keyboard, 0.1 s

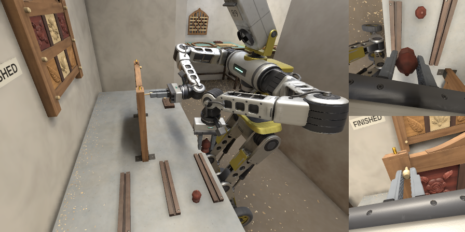R -86 335 724, -98 0 -21, -21 0 98, 14. L 137 473 545, 0 100 0, -100 0 -3, 37. Base. Camera 695, 1 53 85, 100 -3 0

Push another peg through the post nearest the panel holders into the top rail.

R> a4 x14 L> x10
